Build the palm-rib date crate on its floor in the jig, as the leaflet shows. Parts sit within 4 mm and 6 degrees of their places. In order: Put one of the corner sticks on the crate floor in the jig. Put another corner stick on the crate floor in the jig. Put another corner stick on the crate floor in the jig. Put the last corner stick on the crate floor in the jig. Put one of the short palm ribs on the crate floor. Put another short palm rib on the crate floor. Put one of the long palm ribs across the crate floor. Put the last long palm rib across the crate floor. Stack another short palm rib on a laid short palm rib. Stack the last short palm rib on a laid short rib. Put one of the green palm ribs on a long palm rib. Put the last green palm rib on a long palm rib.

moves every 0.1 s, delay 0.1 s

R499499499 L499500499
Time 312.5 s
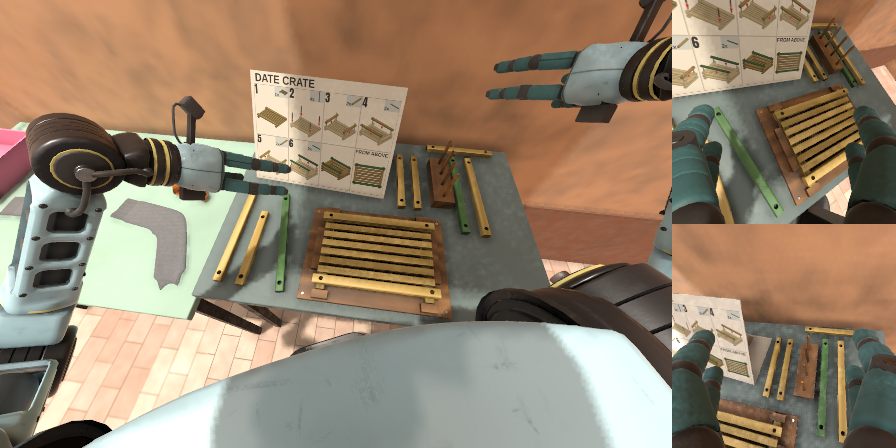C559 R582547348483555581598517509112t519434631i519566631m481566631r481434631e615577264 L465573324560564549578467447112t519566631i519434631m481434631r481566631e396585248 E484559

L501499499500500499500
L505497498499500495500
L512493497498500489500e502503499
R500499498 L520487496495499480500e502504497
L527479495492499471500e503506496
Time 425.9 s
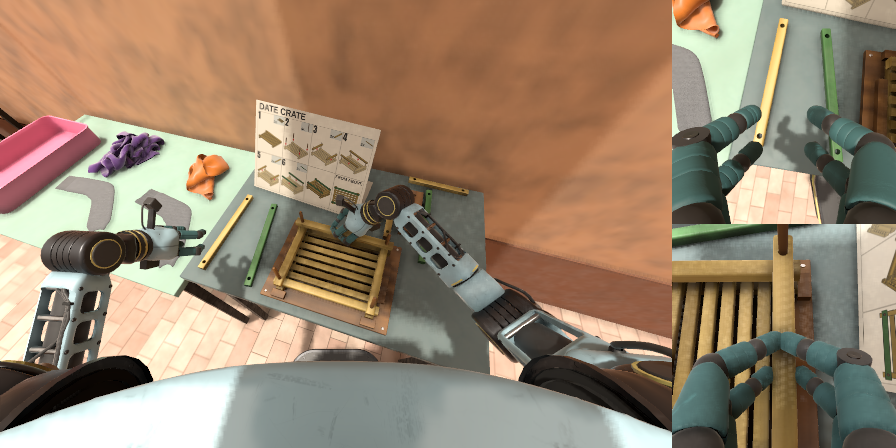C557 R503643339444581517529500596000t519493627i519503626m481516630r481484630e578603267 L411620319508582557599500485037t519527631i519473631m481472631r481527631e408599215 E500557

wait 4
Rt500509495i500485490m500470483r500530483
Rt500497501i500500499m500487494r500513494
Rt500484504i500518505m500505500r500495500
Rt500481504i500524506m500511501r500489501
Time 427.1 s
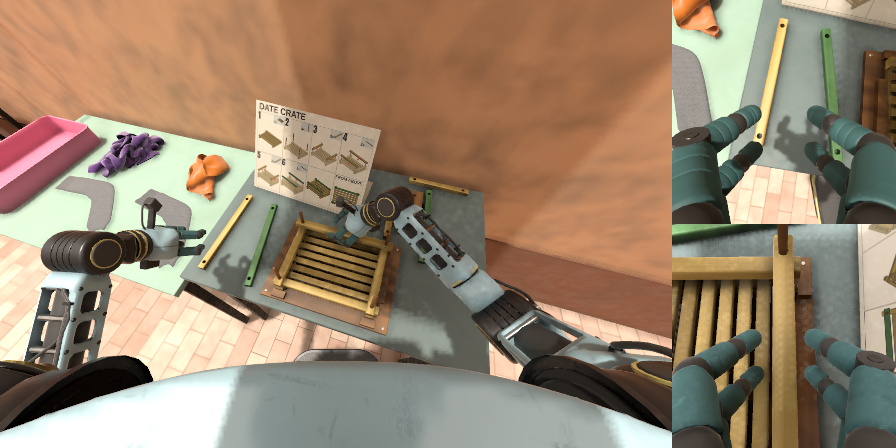C557 R503643339444581517529500596037t519473631i519526631m481528631r481472631e578603267 L411620319508582557599500485037t519527631i519473631m481472631r481527631e408599215 E500557

R500491499m500499500
R500477499r500501500
R501460499
R501447499
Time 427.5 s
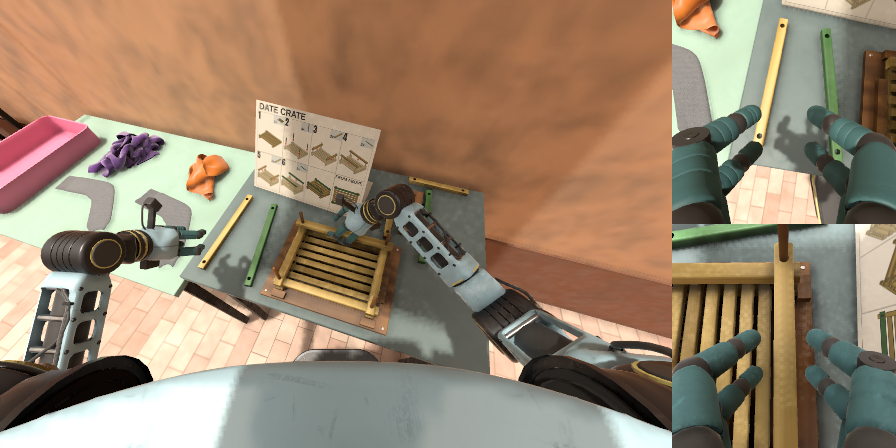C557 R503637339444581517529500596037t519473631i519527631m481527631r481473631e578602268 L411620319508582557599500485037t519527631i519473631m481472631r481527631e408599215 E500557

R505440499
R510438497
R514444496
R514453495
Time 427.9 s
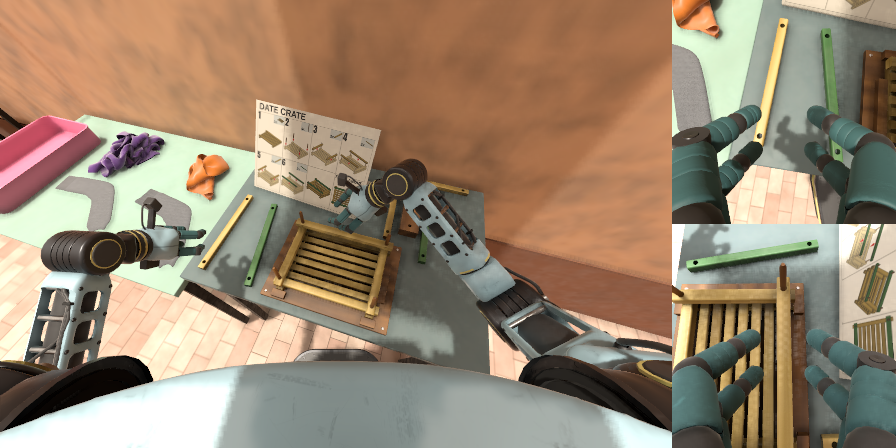C557 R505618339444581517529500596037t519473631i519527631m481527631r481473631e580599272 L411620319508582557599500485037t519527631i519473631m481472631r481527631e408599215 E500557

R511468496
R506482497
hold
hold
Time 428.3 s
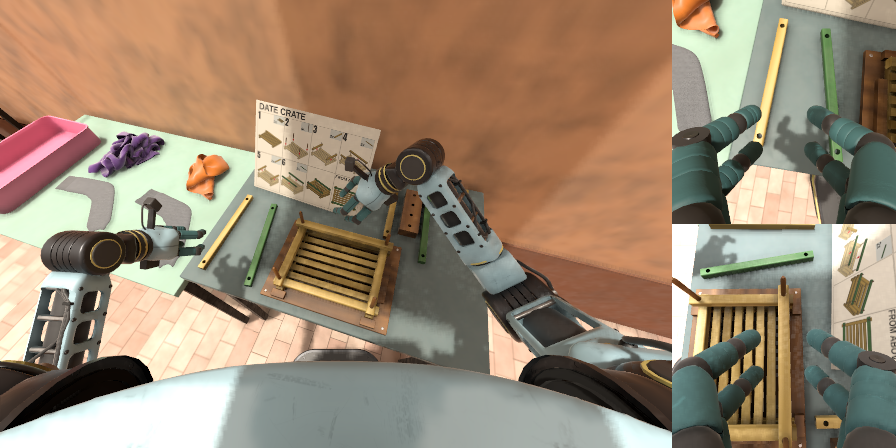C557 R508610338444581517529500596037t519473631i519527631m481527631r481473631e582597274 L411620319508582557599500485037t519527631i519473631m481472631r481527631e408599215 E500557

R501499499
hold
B500501500
B500508500
B500520500
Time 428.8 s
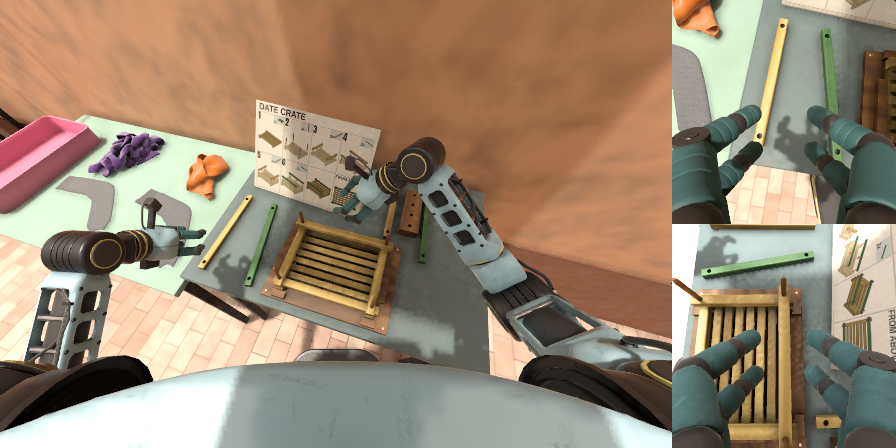C557 R507610338444581517529500596037t519473631i519527631m481527631r481473631e581597274 L411619319508582557599500485037t519527631i519473631m481472631r481527631e407599215 E500557

B499533500
B499544500
B499553500
B499557500
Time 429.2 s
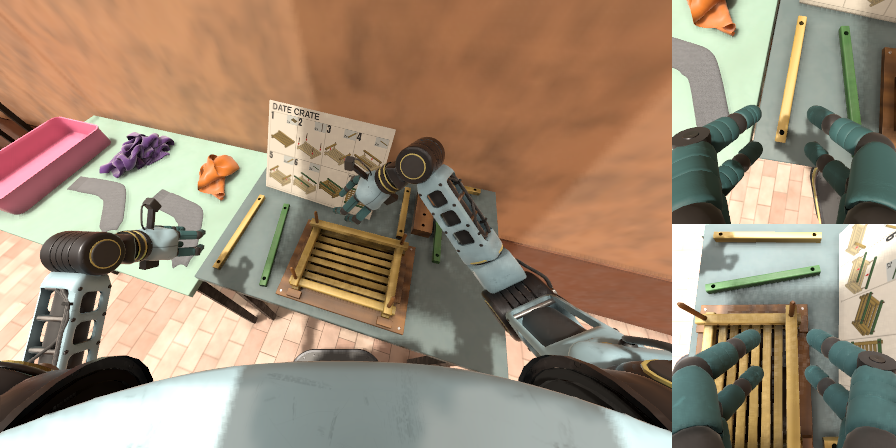C557 R507610338444581517529500596037t519473631i519527631m481527631r481473631e581597274 L411620319508582557599500486037t519527631i519473631m481472631r481527631e407599215 E500557

B498558500
B498554499
B499547499
B499537500
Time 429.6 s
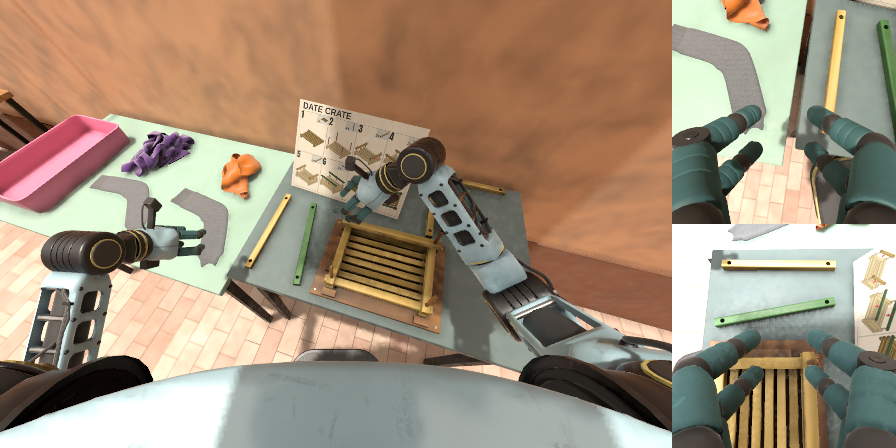C557 R508610338445582517529500596037t519473631i519527631m481527631r481473631e583597274 L412620319509582557599500485037t519527631i519473631m481472631r481527631e409599215 E500557

B499526500
B500512500
hold
hold
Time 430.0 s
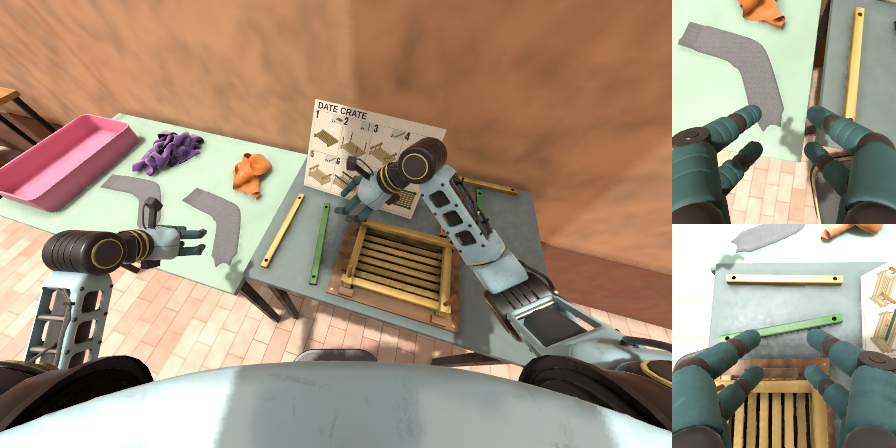C557 R509610338445581517529500596037t519473631i519527631m481527631r481473631e584597274 L412620319509582557599500485037t519527631i519473631m481472631r481527631e409599215 E500557

hold
hold
hold
hold
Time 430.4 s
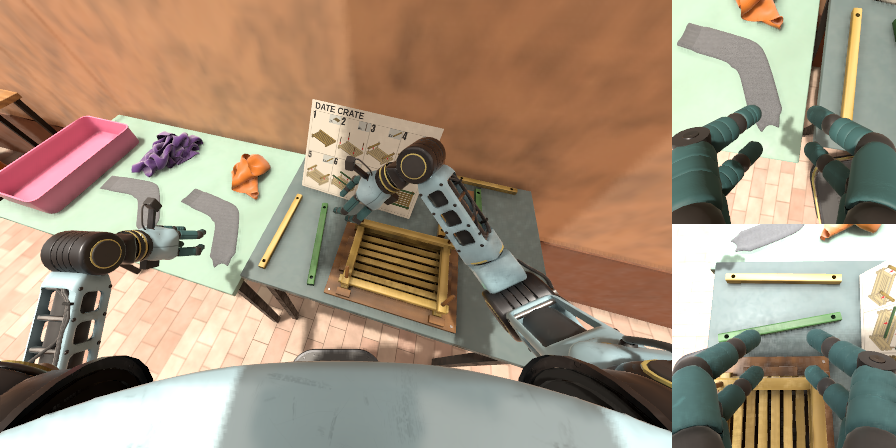C557 R508610338444581517529500596037t519473631i519527631m481527631r481473631e582597274 L411620319508582557599500485037t519527631i519473631m481472631r481527631e408599215 E500557

hold
hold
R515501496500505500500 L512503507500501500500
R528503492500511500500 L523508516500502500500
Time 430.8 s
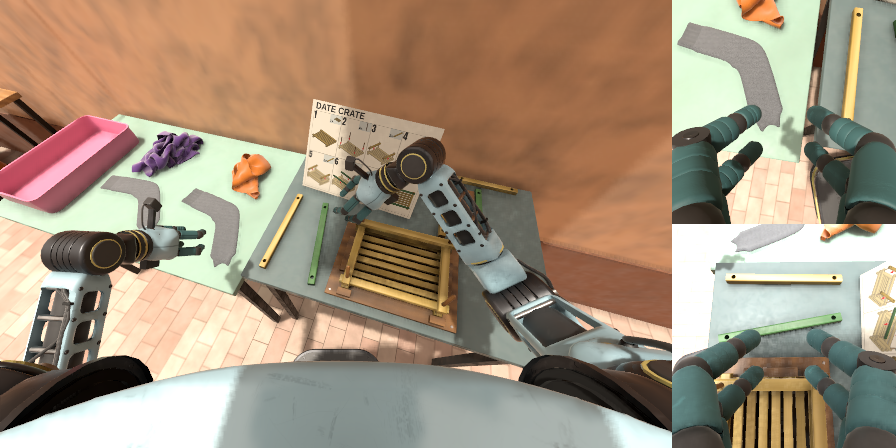C557 R508610338445581517530500595037t519473631i519527631m481527631r481473631e582597274 L412620319508582557599500485037t519527631i519473631m481472631r481527631e408599215 E500557

R544505488500517500500 L537513526500504500500
R554506486500521500500 L547515532501505500500
R560507485500523500500 L553517535501506500500
R562507485500524500500 L555518537501506500500
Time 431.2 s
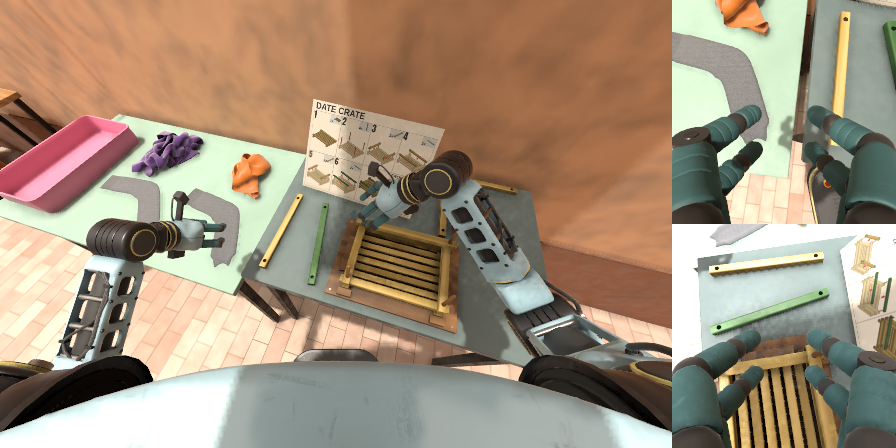C557 R524612334449581529549500587037t519473631i519527631m481527631r481473631e592599262 L425625329511582556598500481037t519527631i519473631m481472631r481527631e409602225 E500557

R563507484499524499500 L555519538501506500500
R563507484499524499500 L554519538501506500500
R562507484499524499500 L553518537501506500500
R562507484500524499500 L552517536501506499500
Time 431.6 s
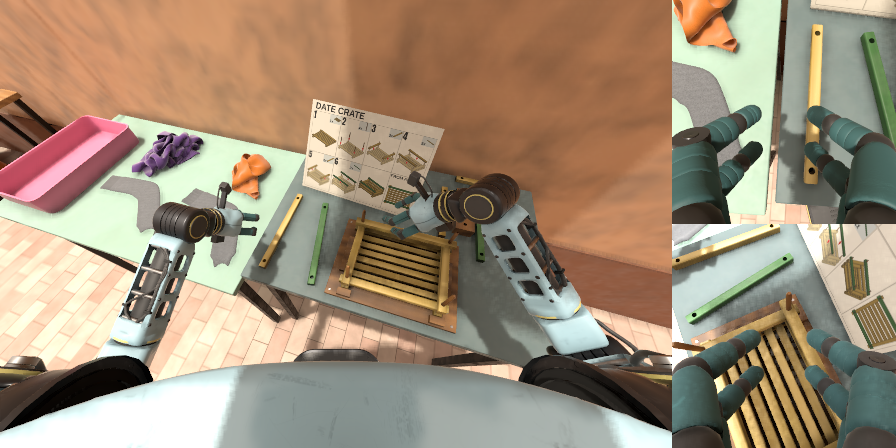C557 R544614330459581541571501571037t519473631i519527631m481527631r481473631e602597245 L442632341514582555597501475037t519527631i519473631m481472631r481527631e416607239 E500557

R562507485500525499500 L545514531501505499500
R563507485500525499500 L536512524501504499500
R563507485499525499500 L523507514501503500500
R562507484499525499500
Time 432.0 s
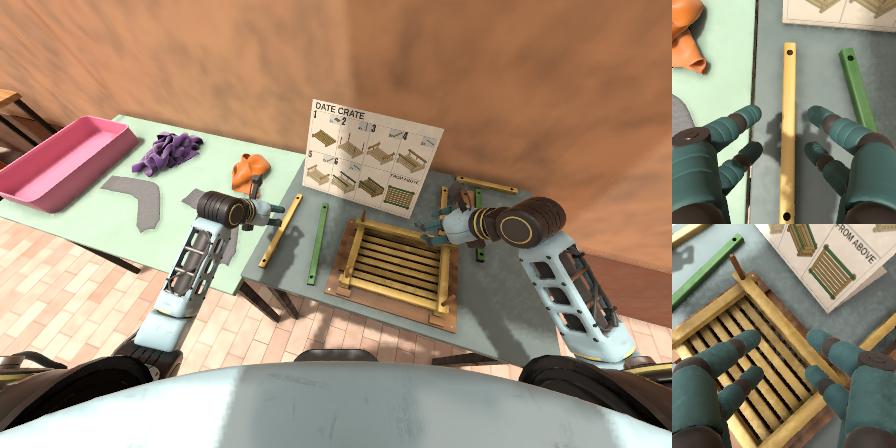C557 R564616326471581550587501549037t519473631i519527631m481527631r481473631e605595229 L454636350517582555595500470037t519527631i519473631m481472631r481527631e423608249 E500557

R561507485499525499500 L504500502
R559507485500524499500
R552506487500521499500
R542505489500517499500
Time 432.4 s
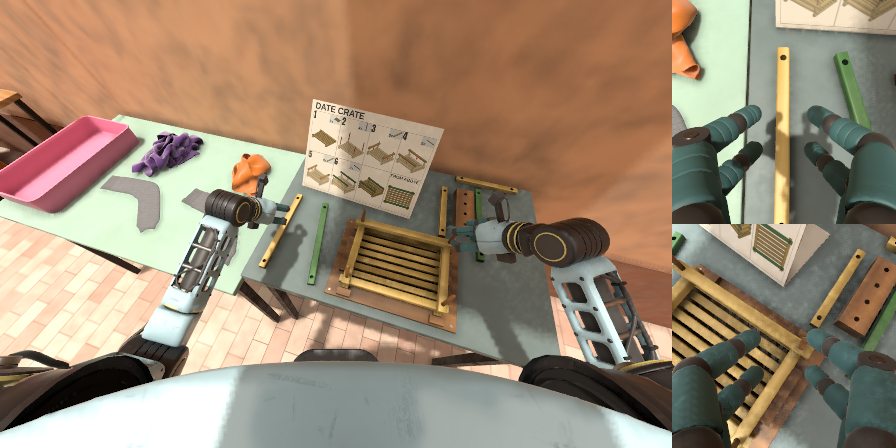C557 R584619322485582556597501525037t519473631i519527631m481527631r481473631e603594218 L456636351518582555595500469037t519527631i519473631m481472631r481527631e423608250 E500557

R527503493500511499500
hold
hold
hold
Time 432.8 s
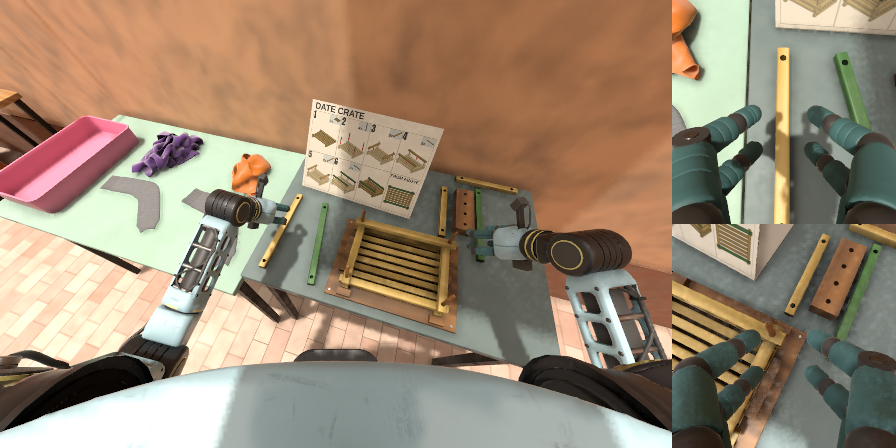C557 R591619320490582557599500516037t519473631i519527631m481527631r481473631e601594215 L455636351518581555595500469037t519527631i519473631m481472631r481527631e423608250 E500557

hold
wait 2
R499500499 L498500498
R498499499
hold
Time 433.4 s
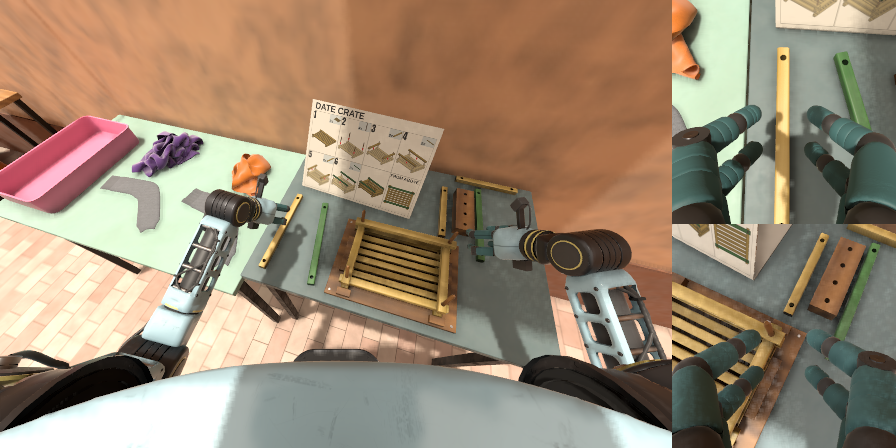C557 R591620320491582557599500516037t519473631i519527631m481527631r481473631e601594215 L455636351518581555595500469037t519527631i519473631m481472631r481527631e423608249 E500557

hold
hold
hold
L501514503
L502530508
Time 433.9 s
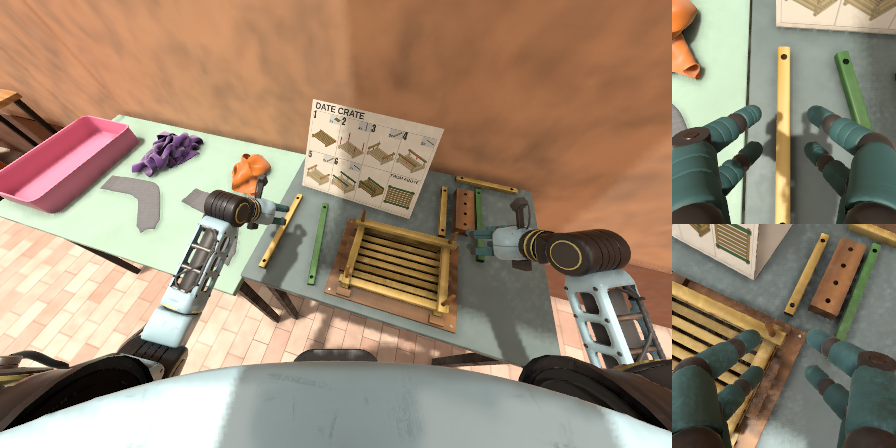C557 R591619320491582557599500516037t519473631i519527631m481527631r481473631e601594215 L455637351518581555595500469037t519527631i519473631m481472631r481527631e423608249 E500557

L503545512
L503551512
L503548509e508501506
L502540506t500494500i500506500m500506500r500494500e505500505
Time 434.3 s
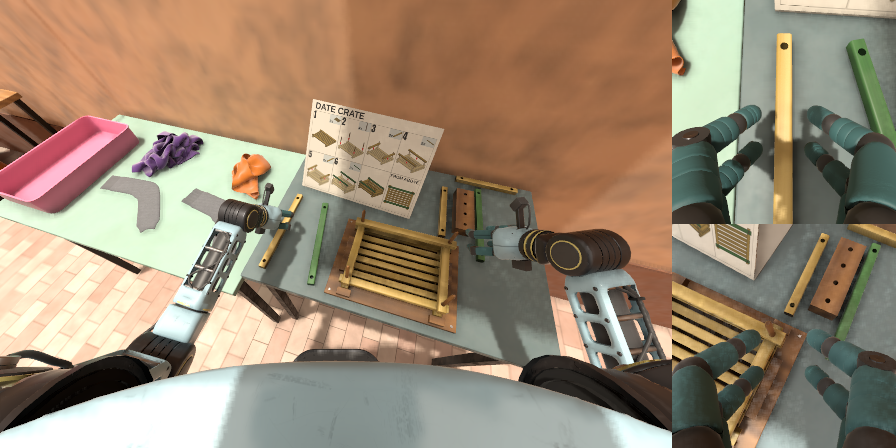C557 R591619320491582557599500516037t519473631i519527631m481527631r481473631e601594215 L456652355518582555595500469037t519527631i519473631m481472631r481527631e427609251 E500557

L501526502t500488500i500512500m500512500r500488500
L499514500t500488500i500513500m500512500r500488500
Lt500497500i500503500m500503500r500497500
Lt500494498i500511496m500511496r500489496
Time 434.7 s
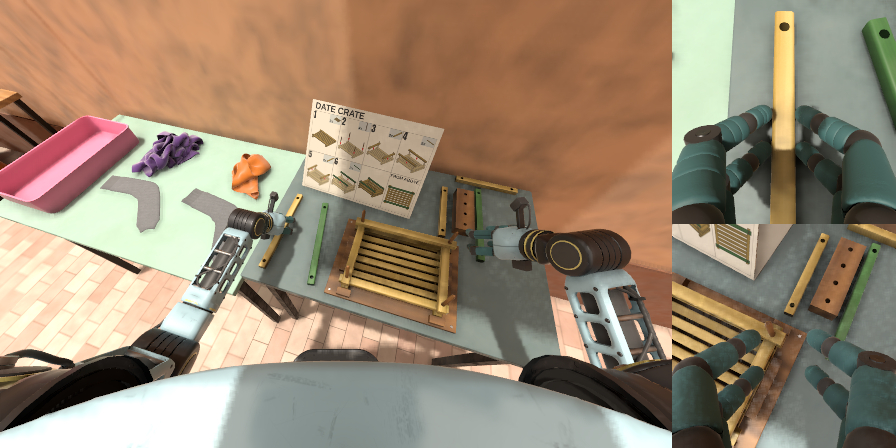C557 R591619320491582557599500516037t519473631i519527631m481527631r481473631e601594215 L457659356518581555595500469015t519515631i519484631m481482631r481518631e427608252 E500557

Lt500487493i500522489m500523489r500477489
Lt500478488i500532480m500534480r500466480
L500500499i500526483m500535479r500465479
L500498499t500486493i500520487m500534480
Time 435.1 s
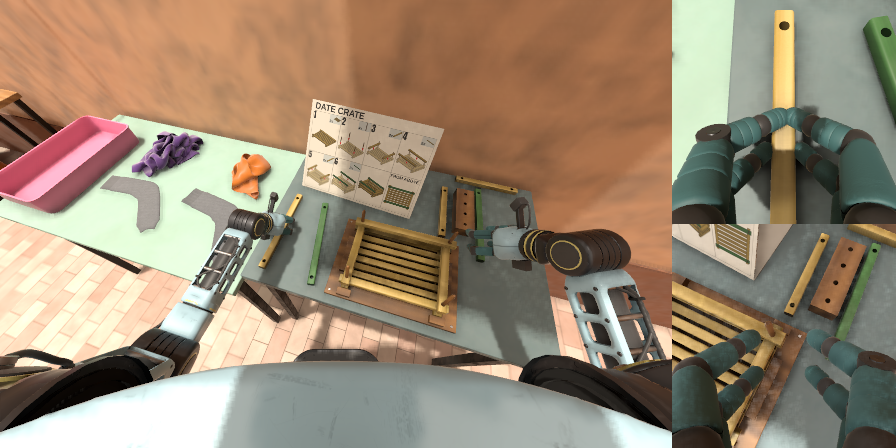C557 R591619320491582557599500516037t519473631i519527631m481527631r481473631e601594215 L456659356518581555595500469000t519507626i519497625m481484630r481516630e427608252 E500557

L500490498t500487493
L499480497
L498474496
L498475496
